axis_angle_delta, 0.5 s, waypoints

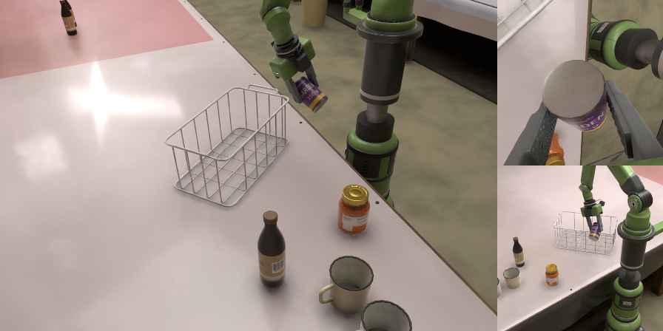R 250 20 226, -38 -2 -93, -89 -28 37, 53. Camera 705 900 723, -24 -77 -59, -94 34 -6

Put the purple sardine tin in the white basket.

position: 6.9 -9.1 2.1; rotation: -0.78 -0.03 -0.62 34.4; gripper: 4.3
